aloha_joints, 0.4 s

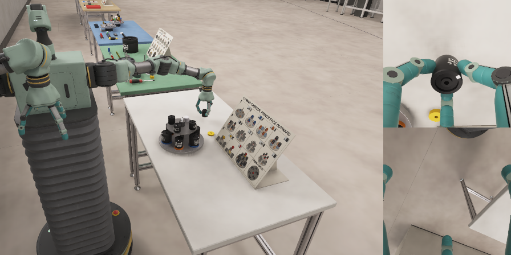R joints 109 15 -76 105 -113 129 139, 384 -9 377, 0 0 -100, 0 100 0, 142, tips 0 -82 147, 71 41 147, -71 41 147. L joints 100 123 -115 49 -108 87 17, -87 806 59, 0 0 -100, -45 89 0, 32, tips 0 24 146, 21 -12 146, -20 -12 146. Torso joints 439. Base. Camera 1269 84 866, -78 36 -52, 40 92 5
[1.742, 2.152, -2.008, 0.852, -1.891, 1.526, 0.295, 0.22, 0.000, 0.024, 0.146, 0.021, -0.012, 0.146, -0.020, -0.012, 0.146, 1.910, 0.259, -1.321, 1.826, -1.966, 2.252, 2.421, 1.00, 0.000, -0.082, 0.147, 0.071, 0.041, 0.147, -0.071, 0.041, 0.147, 0.439, 0.000, 0.000, 0.000]

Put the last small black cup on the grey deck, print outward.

[1.550, 2.297, -1.781, 1.341, -1.989, 1.613, 0.654, 0.12, 0.000, 0.008, 0.139, 0.001, 0.000, 0.136, 0.000, 0.000, 0.135, 1.912, 0.259, -1.321, 1.825, -1.965, 2.253, 2.419, 1.00, 0.000, -0.082, 0.147, 0.071, 0.041, 0.147, -0.071, 0.041, 0.147, 0.438, 0.000, 0.000, 0.000]
